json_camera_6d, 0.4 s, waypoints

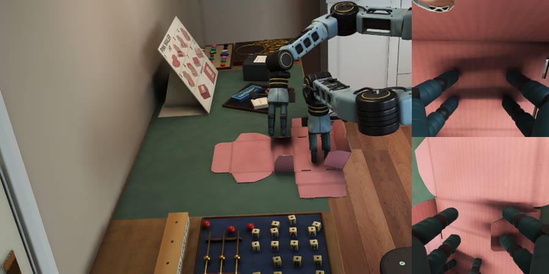R 222 -18 1667, -4 100 -4, 17 5 99, 50, tips 18 -33 131, 19 33 131, -19 32 131, -19 -33 131. L 340 46 1604, 11 88 46, -10 47 -88, 53, tips 19 37 131, 19 -33 130, -19 -35 131, -19 35 131. Base. Camera 1640, -11 -88 -46
{"right": {"position": [0.222, -0.018, 1.667], "rotation": [-0.985, -0.031, 0.168, 0.166, 0.047, 0.985], "gripper": 0.050, "thumb": [0.018, -0.033, 0.131], "index": [0.019, 0.033, 0.131], "middle": [-0.019, 0.032, 0.131], "ring": [-0.019, -0.033, 0.131]}, "left": {"position": [0.340, 0.046, 1.604], "rotation": [0.990, -0.050, -0.135, -0.096, 0.472, -0.876], "gripper": 0.053, "thumb": [0.019, 0.037, 0.131], "index": [0.019, -0.033, 0.130], "middle": [-0.019, -0.035, 0.131], "ring": [-0.019, 0.035, 0.131]}, "base": [0.000, 0.000, 0.000]}

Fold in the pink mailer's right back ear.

{"right": {"position": [0.222, -0.004, 1.665], "rotation": [-0.985, -0.032, 0.167, 0.166, 0.033, 0.986], "gripper": 0.049, "thumb": [0.018, -0.033, 0.131], "index": [0.019, 0.033, 0.131], "middle": [-0.019, 0.030, 0.131], "ring": [-0.019, -0.033, 0.131]}, "left": {"position": [0.341, 0.055, 1.608], "rotation": [0.991, -0.047, -0.128, -0.093, 0.455, -0.886], "gripper": 0.065, "thumb": [0.019, 0.039, 0.131], "index": [0.019, -0.042, 0.132], "middle": [-0.019, -0.037, 0.133], "ring": [-0.019, 0.035, 0.131]}, "base": [0.000, 0.000, -0.001]}
